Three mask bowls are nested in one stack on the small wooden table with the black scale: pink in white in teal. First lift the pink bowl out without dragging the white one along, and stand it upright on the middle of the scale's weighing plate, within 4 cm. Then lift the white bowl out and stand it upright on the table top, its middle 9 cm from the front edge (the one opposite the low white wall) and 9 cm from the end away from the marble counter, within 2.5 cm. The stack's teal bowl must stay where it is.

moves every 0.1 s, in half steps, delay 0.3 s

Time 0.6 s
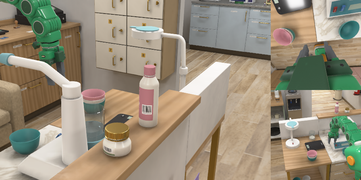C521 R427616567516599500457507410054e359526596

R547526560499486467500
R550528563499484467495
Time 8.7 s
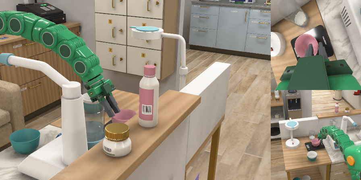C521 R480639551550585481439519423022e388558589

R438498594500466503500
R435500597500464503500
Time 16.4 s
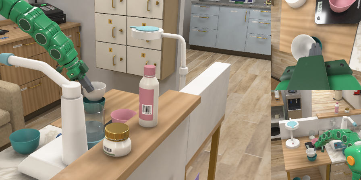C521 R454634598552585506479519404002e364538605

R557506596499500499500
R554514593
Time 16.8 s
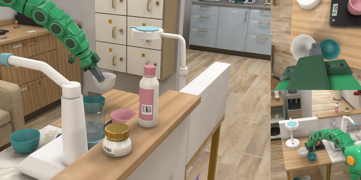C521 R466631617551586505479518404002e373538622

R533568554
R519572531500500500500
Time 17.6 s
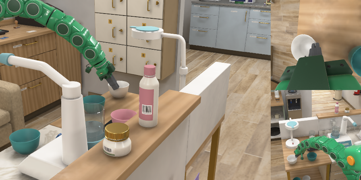C521 R479651641551586504479517404002e389554640

hold
hold
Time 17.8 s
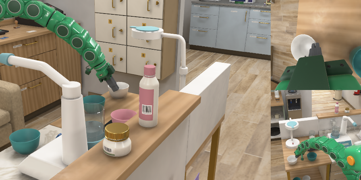C521 R479652640551586505479518404002e389555640

R500500500
hold
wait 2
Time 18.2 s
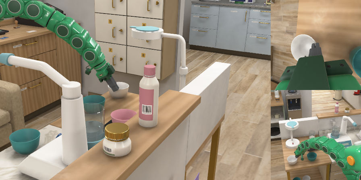C521 R479652640551586505479518404002e389555640

R500500500
hold
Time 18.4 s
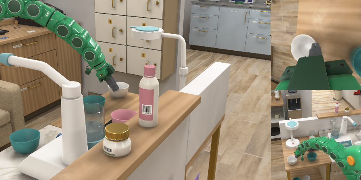C521 R479652641551586505479518404002e389555640

hold
hold
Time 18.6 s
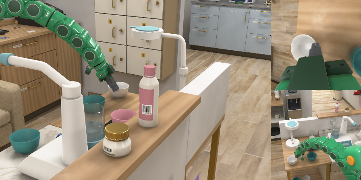C521 R479652641551586504479518404002e389555640

hold
R500500500500500500520
hold
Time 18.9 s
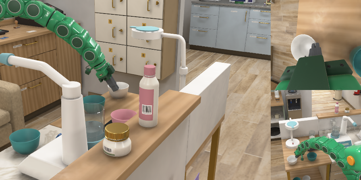C521 R479652641551586505479518404002e389555640

hold
hold
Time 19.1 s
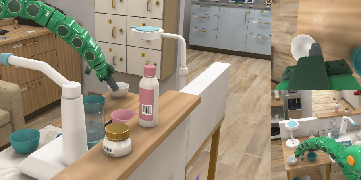C521 R479652641551586505479518404008e389555640

R499488499
R497472497
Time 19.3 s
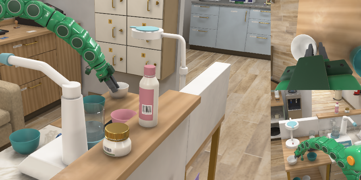C521 R479652641551586505479518404022e389555640

R492450497500500500510
R480426497
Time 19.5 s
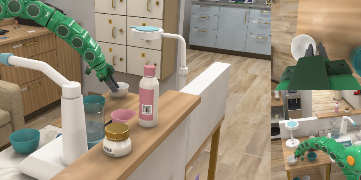C521 R479652641551586505479518404022e389555640

R472414497500500500523
R463414497
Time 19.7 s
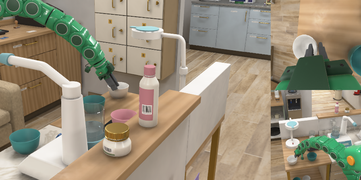C521 R479648640551586505479518404022e388553640

R463424497500500500514
R470444498
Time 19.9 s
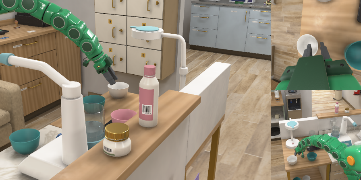C521 R476639640551586505479518404038e384548640

R482468498500500503500
R490486498
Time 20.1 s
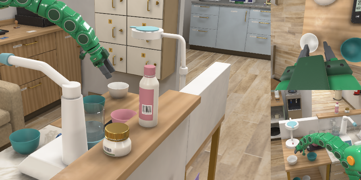C521 R472630640552585505479518404058e379541640

hold
hold
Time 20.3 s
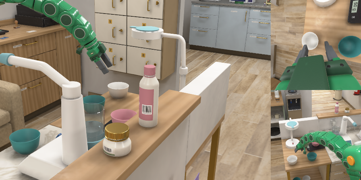C521 R469624639552586505479518404059e373536640

hold
hold
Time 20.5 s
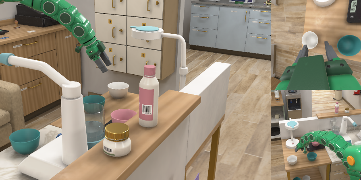C521 R469624639551586505479518404059e373535640

hold
hold
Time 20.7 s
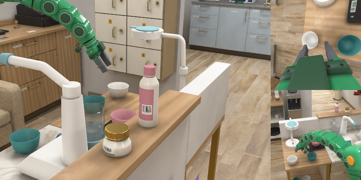C521 R469624639551586505479518404059e373535640

hold
hold
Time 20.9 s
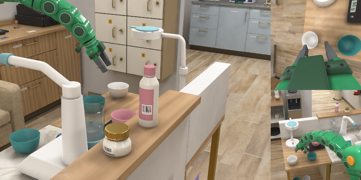C521 R469624639551586505479518404059e373535640

hold
hold
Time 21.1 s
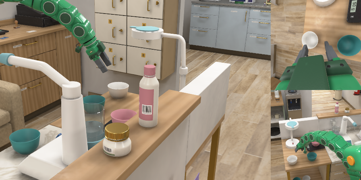C521 R469624639551586505479518404059e373535640

hold
hold
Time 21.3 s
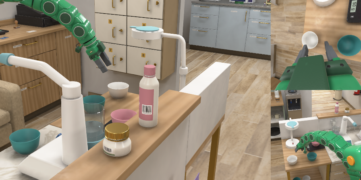C521 R469624639551586505479518404059e373535640

done
